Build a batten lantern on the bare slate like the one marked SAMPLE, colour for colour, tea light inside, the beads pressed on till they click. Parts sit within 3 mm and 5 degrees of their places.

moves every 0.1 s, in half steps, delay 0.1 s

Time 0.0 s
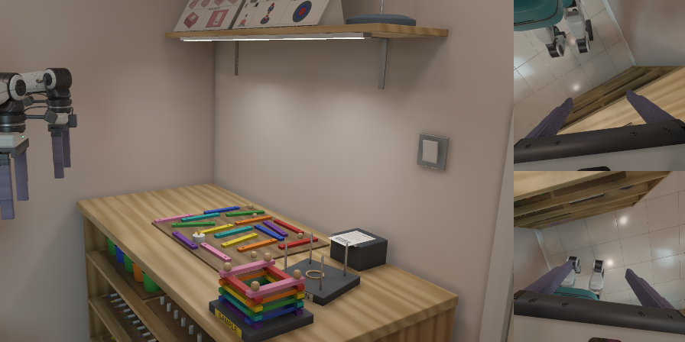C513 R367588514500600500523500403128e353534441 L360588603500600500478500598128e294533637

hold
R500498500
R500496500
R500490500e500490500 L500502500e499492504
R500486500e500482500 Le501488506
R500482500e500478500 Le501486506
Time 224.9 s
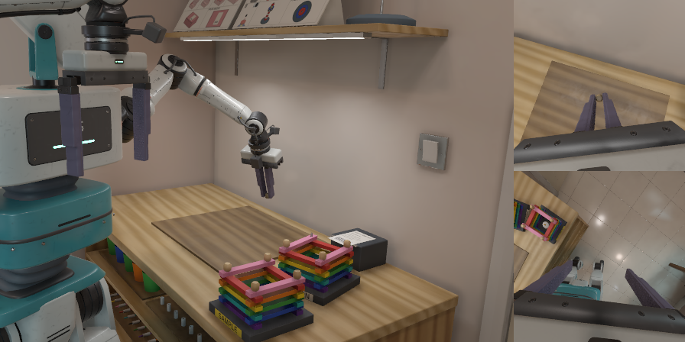C513 R443545439500600500452500412128e384491394 L512614646517594530587500450017e435514624

L531478397e528522500
L531480397498498499500
L531484397497498501500
L532486396499498502500
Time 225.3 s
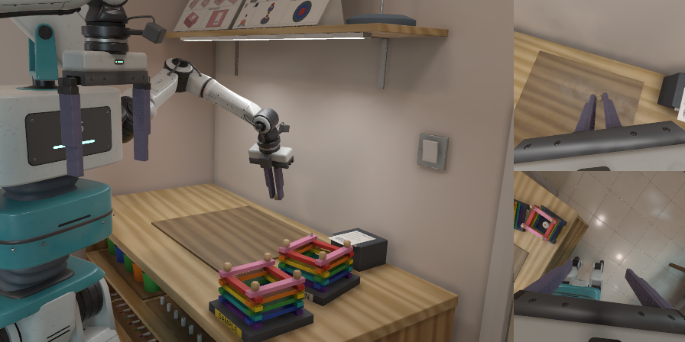C513 R443545439500600500452500412128e384491394 L519608623517594531587500451017e441517623

L530490395500498500500
L530494395
L532498396500498500500
L532502396500496500500
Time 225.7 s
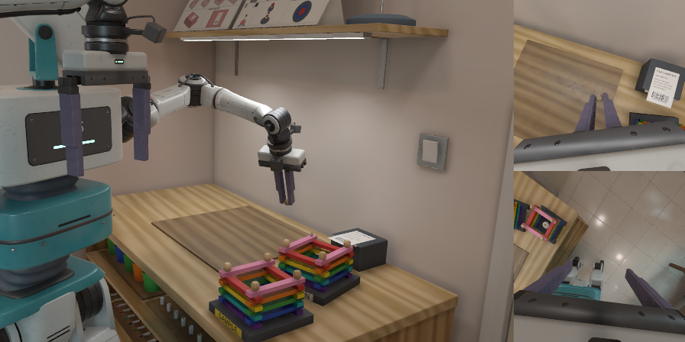C513 R443545439500600500452500412128e384491394 L526606600517594531588500452017e453530621

L532504396
L532506396500498500500e576598427
L530510399
L526512406e557544427
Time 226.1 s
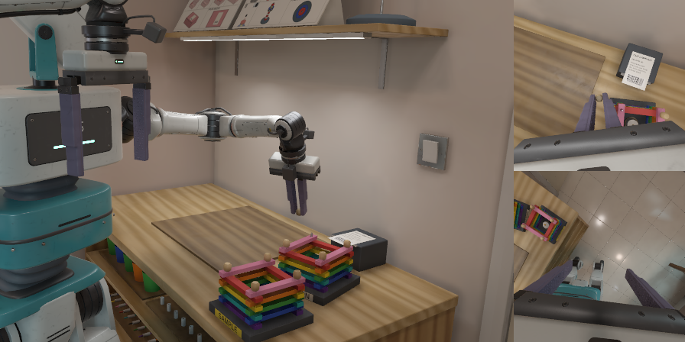C513 R443545439500600500452500412128e384491394 L532606578515594531589500455017e470554610

L519514430501500498500e541516447
L515510455e527498467
L507506476
L503504490497500501500
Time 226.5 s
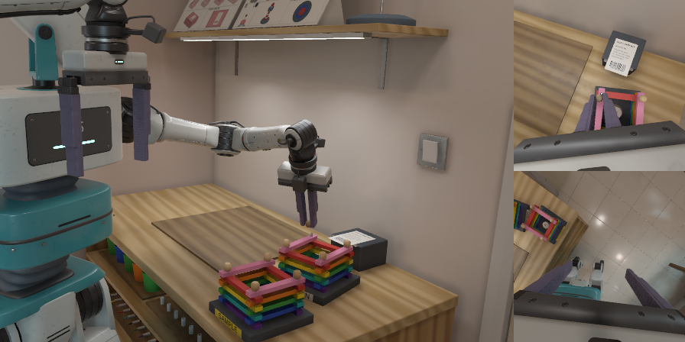C513 R443545439500600500452500412128e384491394 L537609562516593532589500455017e480559598

hold
hold
hold
L505508515
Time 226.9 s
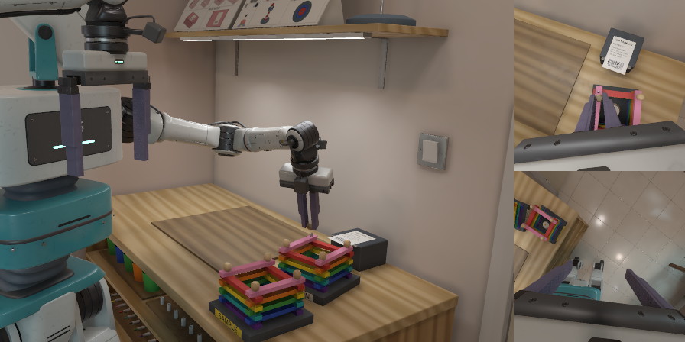C513 R443545439500600500452500412128e384491394 L538609561515594531589500455017e480559597

L510516527
L508520521
L503520507
L500520500
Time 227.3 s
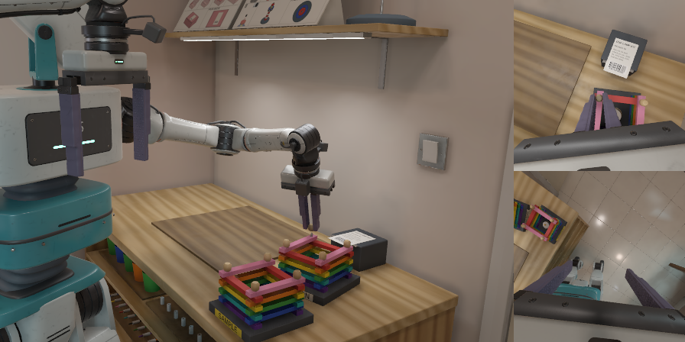C513 R443545439500600500452500412128e384491394 L539613565515594531589500455017e479560599

L500518500
L500512500
hold
hold
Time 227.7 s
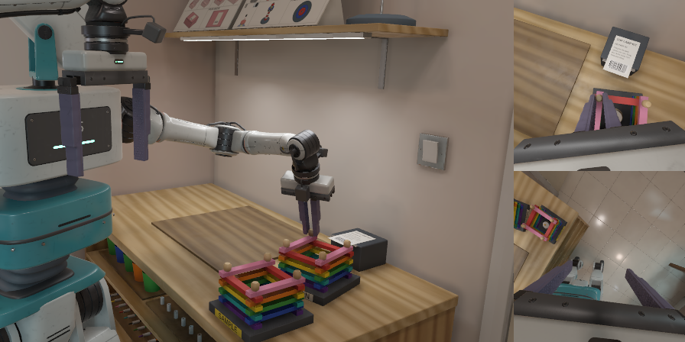C513 R442545439500600500452500412128e384491394 L539615564516594531589500455017e478560599

L500504500500500500510
L500504500500500500508
hold
hold
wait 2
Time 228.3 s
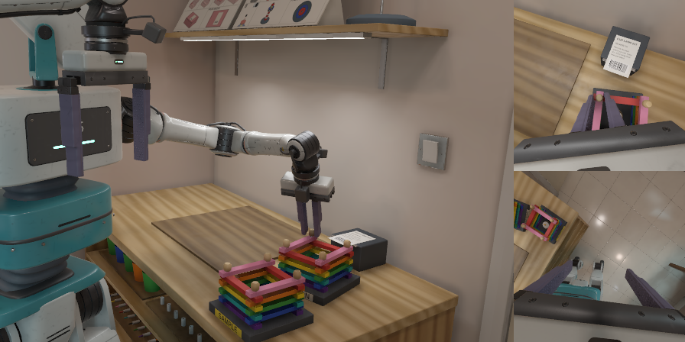C513 R443545439500600500452500412128e384491394 L539616564516594531589500455025e478560599

L500496500499500502500
L500492500489500507500
L500488500478500510500
L500484500474500512500
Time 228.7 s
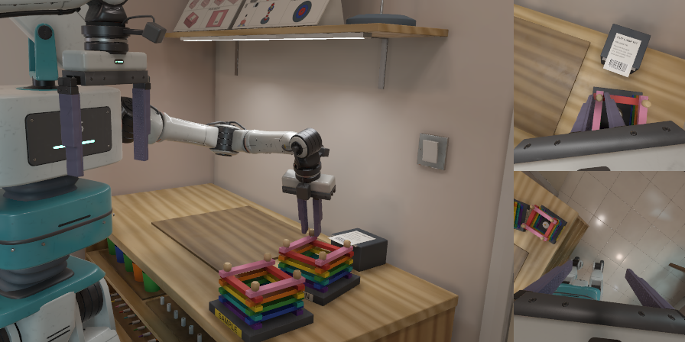C513 R443545439500600500452500412128e384491394 L539614565511597523589500455025e478559600

L500484500473500514500
L500488500471500513500
L500494500474500512500
L502498501483500509500
